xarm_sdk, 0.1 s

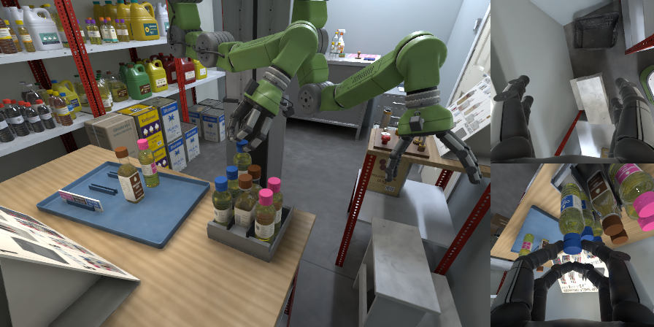R 431 57 217, 35 -48 -81, 82 58 1, 21, tips 18 -18 146, 18 19 146, -18 5 142, -18 -5 142. L 421 485 172, 33 27 -91, -45 -80 -40, 126, tips 18 74 147, 18 -74 147, -18 -74 147, -18 74 147. Base. Camera 942 193 472, -83 -19 -52, -22 98 -1
right.set_servo_cartesian([431.3, 57.0, 217.0, 179.1, 36.3, 124.7])
right.set_gripper_position(141)
right.move_thumb(18.1, -17.6, 146.3)
right.move_index(18.4, 19.3, 146.5)
right.move_middle(-18.4, 5.2, 141.6)
right.move_ring(-18.4, -5.0, 141.6)
left.set_servo_cartesian([421.4, 484.9, 172.2, -156.3, -8.1, -32.9])
left.set_gripper_position(850)
left.move_thumb(18.4, 74.0, 146.6)
left.move_index(18.4, -74.1, 146.5)
left.move_middle(-18.4, -74.1, 146.5)
left.move_ring(-18.4, 74.1, 146.5)
base.move(0.0, 0.0, 0.0)

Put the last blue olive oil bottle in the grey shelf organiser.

right.set_servo_cartesian([434.9, 56.8, 197.4, 178.6, 36.2, 124.4])
right.set_gripper_position(43)
right.move_thumb(18.1, 8.4, 134.0)
right.move_index(18.4, -16.0, 128.4)
right.move_middle(-18.4, -14.5, 130.4)
right.move_ring(-18.4, 14.6, 130.4)
left.set_servo_cartesian([421.3, 484.4, 172.5, -156.2, -8.0, -32.9])
base.move(0.1, 0.0, 0.0)
